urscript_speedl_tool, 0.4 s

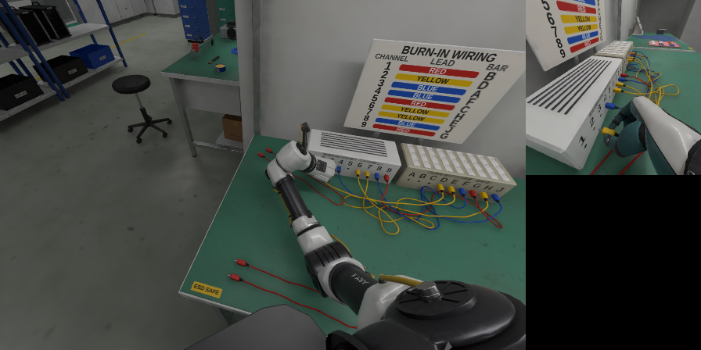R 227 561 566, 15 81 57, 97 0 -25, 2, tips 17 35 124, 16 58 124, 7 45 63, -11 43 56, -22 41 51. Base. Head -25 44. Camera 1435, 1 73 69, 100 -2 0

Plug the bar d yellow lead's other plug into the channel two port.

speedl(in_tool([0.000, 0.000, 0.000, 0.00, 0.00, 0.00]), a=5)
rq_move(255)
set_thumb([-0.002, 0.001, 0.000])
set_index([0.000, 0.000, 0.000])
set_middle([0.000, 0.000, 0.000])
set_ring([0.000, 0.000, 0.000])
set_little([0.000, 0.000, 0.000])
set_base([0.000, 0.000, 0.000])
set_head([0.00, 0.00])
